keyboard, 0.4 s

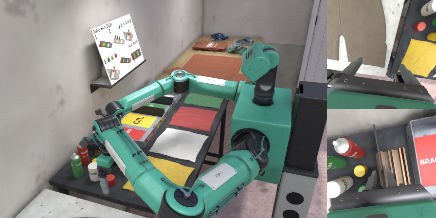R -310 839 1227, -32 94 13, 36 -1 93, 28. L -192 694 795, 0 100 0, 36 0 93, 110. Base. Camera 922, -1 47 88, 100 3 0

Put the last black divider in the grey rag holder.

R> f27
